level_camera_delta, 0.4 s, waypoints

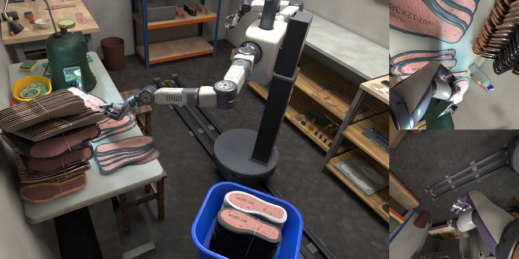R 290 822 2206, -73 31 61, 24 95 -20, 20, tips 15 29 124, 21 65 125, 4 64 125, -12 65 121, -27 68 109. L -355 800 1041, -99 -10 12, 11 -99 8, 0, tips 15 -36 125, 21 -51 125, 4 -52 123, -12 -48 122, -28 -50 109. Base. Camera 1706, 4 65 76, 100 -6 0

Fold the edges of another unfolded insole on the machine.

R500500500500500500501t500500500m500500500r500500500l499499501 L492500491500507500500t501487495i499508496m500500500r501502499l500500500 B500500500
